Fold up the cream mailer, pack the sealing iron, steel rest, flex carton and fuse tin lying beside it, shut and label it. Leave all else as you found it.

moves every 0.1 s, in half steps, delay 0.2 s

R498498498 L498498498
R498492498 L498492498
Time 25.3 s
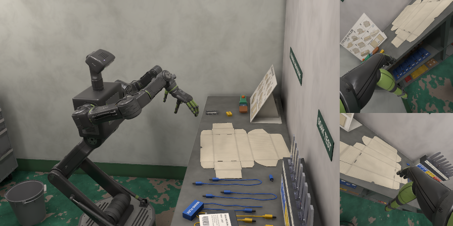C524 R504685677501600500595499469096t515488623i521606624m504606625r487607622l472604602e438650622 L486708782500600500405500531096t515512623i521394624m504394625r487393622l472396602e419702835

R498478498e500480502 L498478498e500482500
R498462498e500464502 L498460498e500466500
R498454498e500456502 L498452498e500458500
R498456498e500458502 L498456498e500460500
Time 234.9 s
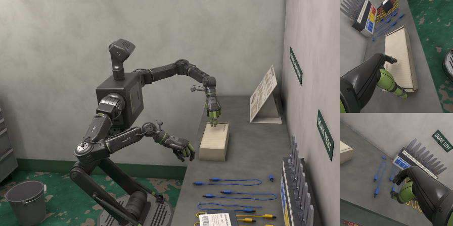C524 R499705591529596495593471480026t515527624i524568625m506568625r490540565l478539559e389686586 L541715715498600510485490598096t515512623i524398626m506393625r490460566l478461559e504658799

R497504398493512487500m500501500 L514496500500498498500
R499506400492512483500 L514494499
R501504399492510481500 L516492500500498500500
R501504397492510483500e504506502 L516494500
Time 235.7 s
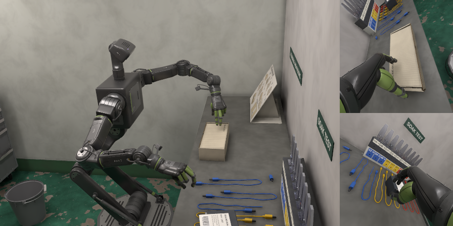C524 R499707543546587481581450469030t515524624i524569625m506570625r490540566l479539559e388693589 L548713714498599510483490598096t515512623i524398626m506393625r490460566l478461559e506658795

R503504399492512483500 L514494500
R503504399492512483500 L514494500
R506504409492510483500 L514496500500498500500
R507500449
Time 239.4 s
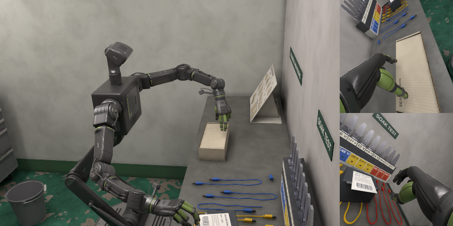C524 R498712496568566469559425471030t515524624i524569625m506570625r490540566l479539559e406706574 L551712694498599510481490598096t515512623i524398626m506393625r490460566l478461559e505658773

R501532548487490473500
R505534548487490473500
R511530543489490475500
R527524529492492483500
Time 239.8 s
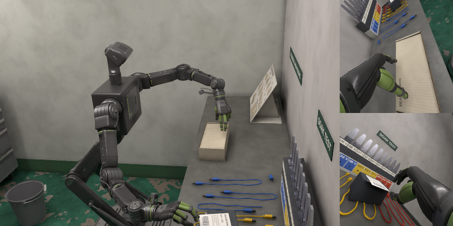C524 R499719506582548469544412483030t515524624i524569625m506570625r490540566l479539559e412721586 L551712694498599510481490598096t515512623i524398626m506393625r490460566l478461559e505658773

R542516516
R541506510498498498500
R529498505
R514496502500500500500
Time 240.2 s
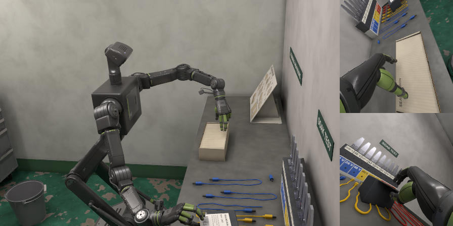C524 R506725511588537471536407489030t515524624i524569625m506570625r490540566l479539559e422723591 L551712694498599510481490598096t515512623i524398626m506393625r490460566l478461559e505658773

R502496502
hold
hold
hold
hold
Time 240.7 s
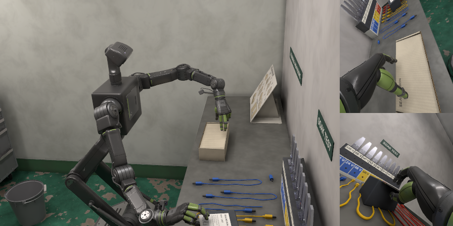C524 R509725511588537471536407489030t515524624i524569625m506570625r490540566l479539559e425722591 L551712694498599510481490598096t515512623i524398626m506393625r490460566l478461559e505658773

hold
R496496500
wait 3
Rt500504500i500496500m500496500
hold
Rt500504500i500496500m500496500
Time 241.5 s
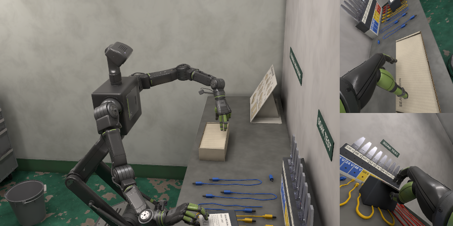C524 R508725511588537471536407489030t515524624i524569625m506570625r490540566l479539559e425722591 L551712694498599510481490598096t515512623i524398626m506393625r490460566l478461559e505658773

Rt500504500i500495500m500495500
hold
Rt500503500i500495500m500495500
Rt500503500i500495500m500495500
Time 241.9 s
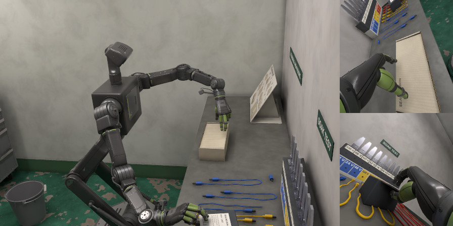C524 R508725511588537471536407489019t515529624i524564625m506564625r490540566l479539559e425722591 L551712694498599510481490598096t515512623i524398626m506393625r490460566l478461559e505658773

Rt500503500i500495500m500495500
Rt500504500i500495500m500495500
Rt500504500i500495500m500495500
Rt500504500i500495500m500495500
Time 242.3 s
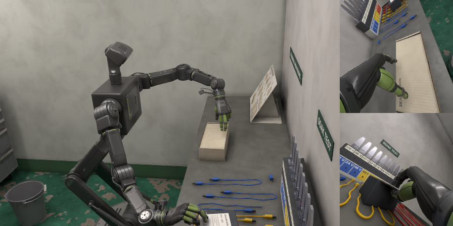C524 R508725511588537471536407489010t515533624i524558625m506558625r490540566l479539559e425722591 L551712694498599510481490598096t515512623i524398626m506393625r490460566l478461559e505658773

Rt500504500i500495500m500495500
Rt500504500m500499500
Rt500504500i500499499m500501499
Rt500503499i499497499m500497499
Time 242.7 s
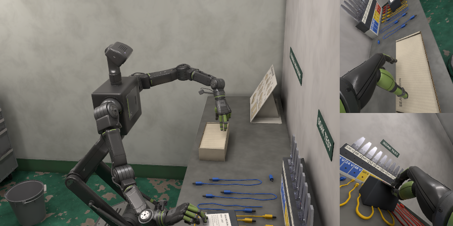C524 R508725511588537471535407489001t515537624i524553626m506553626r490540566l479539559e425722591 L551712694498599510481490598096t515512623i524398626m506393625r490460566l478461559e505658773

Rt501510496i498493497m499492497r500500498l500500499
R500496502t501517493i497488496m499488495r500500497l500500497
Rt502520491i497488495m499489494
Rt502520492r500500497l501501497
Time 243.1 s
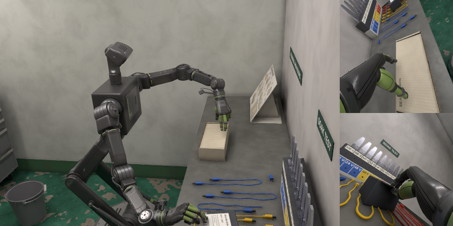C524 R508725511588537471535407489000t515538624i524552626m506552626r490540565l479539559e425722591 L551712694498599510481490598096t515512623i524398626m506393625r490460566l478461559e505658773

R494494503r500500497
R486486501l501501498
R480468502r500500497l500500498
R478444500l500500498e465506494
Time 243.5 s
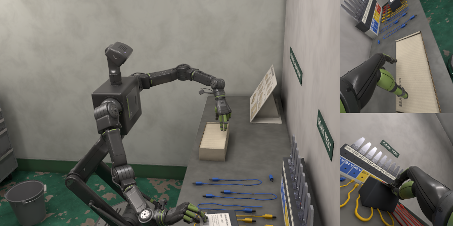C524 R509724511588537471535407489000t515540624i524550625m506552625r490540562l479540555e425722591 L552712694498599510481490598096t515512623i524398626m506393625r490460566l478461559e505658773

R480430502t502517493r500501497l500500498e465500490
R484430502
R486430502r500501498l500501498
R488432501
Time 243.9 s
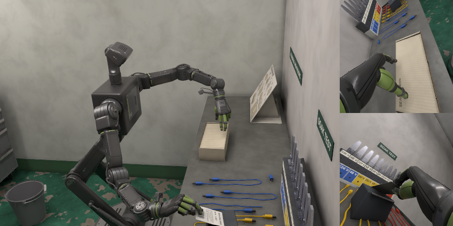C524 R504712511588537471536407489000t515541623i524550625m506551625r490540559l479540553e418723590 L551712694498599510481490598096t515512623i524398626m506393625r490460566l478461559e505658773

R488444501
R492472501r500501499l500501499
hold
hold
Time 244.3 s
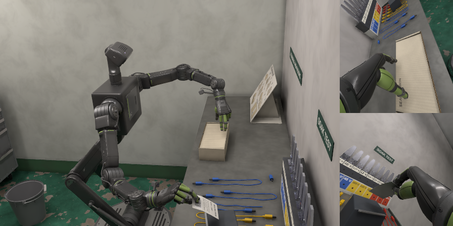C524 R502700511588537471536407489000t515541623i524550625m506551625r490541557l478541551e413721587 L551712694498599510481490598096t515512623i524398626m506393625r490460566l478461559e505658773

R507498546r499501499 L501498508
R516496591502502500500e458536537 L499498512
R518496607 L500498514
R517496605500504500500 L500498514
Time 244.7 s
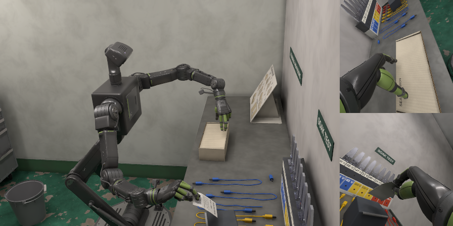C524 R504700517588537471536407489000t515541623i524550625m506551625r490542556l478542551e411723589 L552712694498599510481489598096t515512623i524398626m506393625r490460566l478461559e505658773

R519498601500504502500 L500498514
R518496595500504502500e422464466 L499498512
R515492579e413412419 L499498510
R509496563e443406420 L499498508
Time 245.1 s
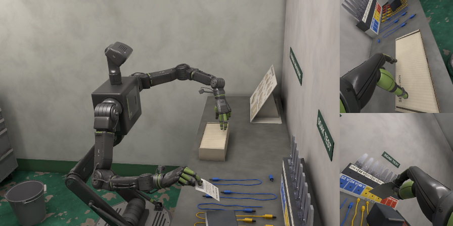C524 R509700540587538469536408487000t515541623i524550625m506551625r489542556l478542551e399727595 L552712697498599510481490598096t515512623i524398626m506393625r490460566l478461559e504658775

R508502553e479438452 L499498506
R513498561500502500500e499464474 L501498508
R517494583500504502500e512478481 L501498512
R521494598 L500500516
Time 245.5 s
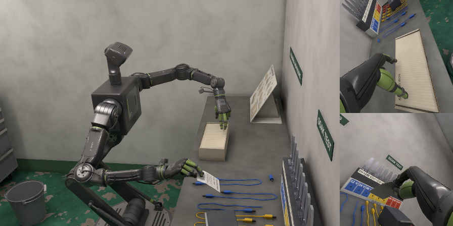C524 R512700555587538469536407487000t515541623i524550625m506551625r489542556l478542551e386711580 L552712698498599510481490598096t515512623i524398626m506393625r490460566l478461559e504659776

R521496604498502502500 L500498514
R521496606 L499496512
R521496606500502500500 L499498512
R521496606e554552536 L500500514
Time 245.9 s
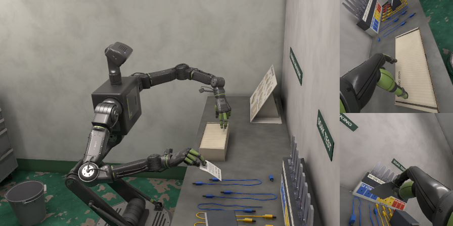C524 R516700576586539467536408486000t515541623i524550625m506551625r489542556l478542551e391709577 L552712701498599510481490598096t515512623i524398626m506393625r490460566l478461559e503659777

R521496606500500500500e557556546 L500500514
R522494606e560554552 L500498514
R522494606498500502500e563552560 L499498512500502500500
R520496607e564548568 L501498512
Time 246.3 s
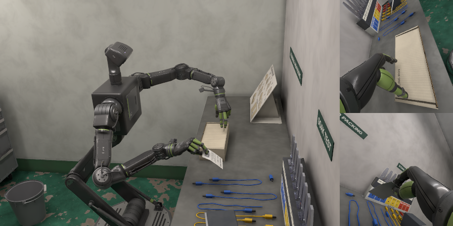C524 R521700598585539465536408485000t515541623i524550625m506551625r489542556l478542551e402719585 L553712704498599510481490598096t515512623i524398626m506393625r490460566l478461559e503659779

R519498605500502500500e562544574 L501498512
R519496605 L499498512
R519496605 L499498512
R519496605500500500500 L499498512
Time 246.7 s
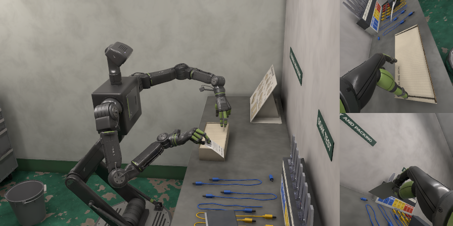C524 R526700621584539464536408484000t515541623i524550625m506551625r489542556l478542551e416730599 L553712706498599510482490598096t515512623i524398626m506393625r490460566l478461559e502659780

R519496603500502500500 L499498510
R519496603500502500500e560502570 L499498510
R519496601500502502500e561492564 L499498510
R519496601500502500500e552494575 L499498510
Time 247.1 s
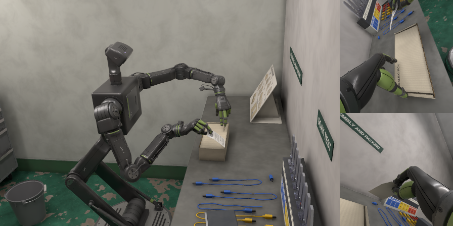C524 R531700644584540462536408483000t515541623i524550625m506551625r489542556l478542551e428736618 L554712709498599510482490598096t515512623i524398626m506393625r490460566l478461559e501660782

R517498601500502500500e543494582 L499498510
R517496603e554480569 L499496510
R517496601500502500500e570462551 L499496510
R513506583e564458533 L499498506
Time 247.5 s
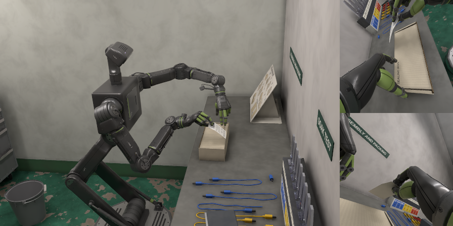C524 R535700667583540461536408483000t515541623i524550625m506551625r489542556l478542551e440734635 L554712712498599510482490598096t515512623i524398626m506393625r490460566l478461559e501660783

R502526542e537474506 L498498502
R493542509500500502500e514490484
R486548498500500504500e506496479
R482544498502500504500e504496483
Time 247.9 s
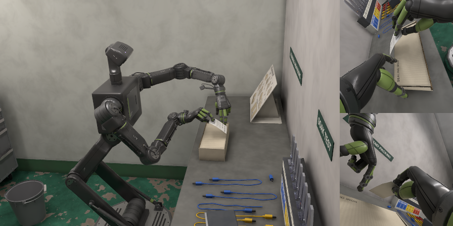C524 R538704682582540460536408482000t515541623i524550625m506551625r489542556l478542551e452727642 L554712713498599510482490598096t515512623i524398626m506393625r490460566l478461559e500660784

R480542502503500506500e503498488
R480544504503500508500e499500490
R480544502503500508500e492506497
R482536502503500506500e486510501
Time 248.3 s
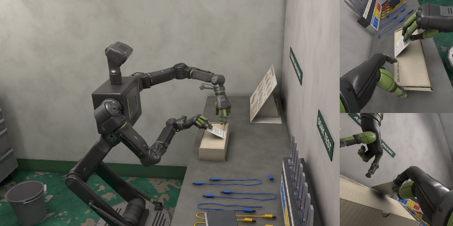C524 R535713682581543460538410481000t515541623i524550625m506551625r489542556l478542551e453727638 L554712713498599510482490598096t515512623i524398626m506393625r490460566l478461559e500660784

R490520501
hold
hold
R498496498
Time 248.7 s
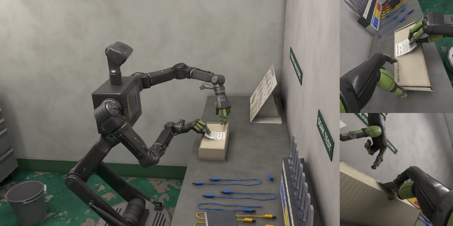C524 R532721683579547461542412480000t515541623i524550625m506551625r489542556l478542551e451728637 L554712713498599510482490598096t515512623i524398626m506393625r490460566l478461559e500660784

hold
hold
L496496496
hold
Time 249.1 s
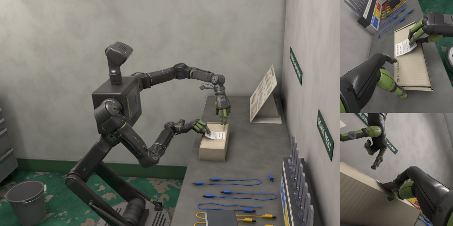C524 R532721683579547461542412480000t515541623i524550625m506551625r489542556l478542551e451728637 L554712713498599510482490598096t515512623i524398626m506393625r490460566l478461559e500660784

hold
hold
R498498498 L489502471
R498498496502502500500 L480506442
R498498496502504500500e506496503 L476508430e514494466
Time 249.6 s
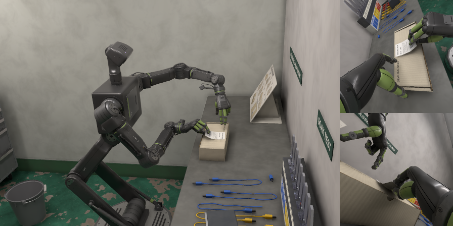C524 R532721683579547461542412480000t515541623i524550625m506551625r489542556l478542551e451728637 L554712713498599510482490598096t515512623i524398626m506393625r490460566l478461559e500660784

R498498496500504500500e512492501 L475508434500500498500
Re514490499 L476518448
R498498498500502500500 L478530462
Re508494499 L484530478
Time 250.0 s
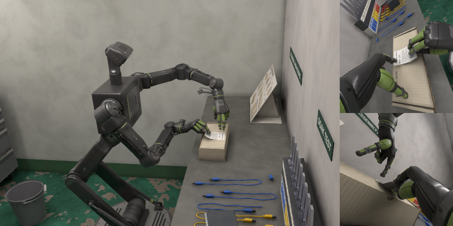C524 R532721682579547460542412478000t515541623i524550625m506551625r489542556l478542551e452727638 L550714699498599510482490598096t515512623i524398626m506393625r490460566l478461559e503659778

R500498498 L493526493
Rt503517493m499489494r500501500 L498522498
R500500496 L498524502
L496524502
